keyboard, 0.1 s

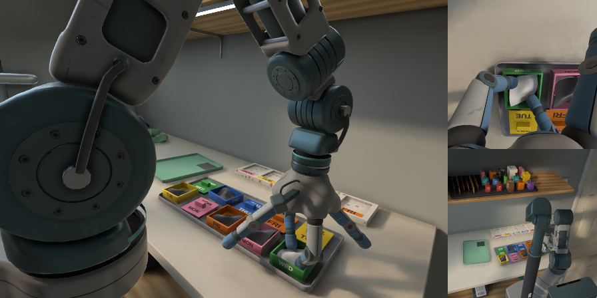R 147 294 360, 0 100 0, -6 0 100, 29, tips 0 -24 157, 127 0 136, 0 24 157, -127 0 136. Base. Camera 1102, 1 28 96, 100 -5 0

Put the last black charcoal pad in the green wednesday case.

> a1 r16 w3 x4 thumb 0 2 -1 index -3 0 4 middle 0 -4 -1 ring 3 0 3
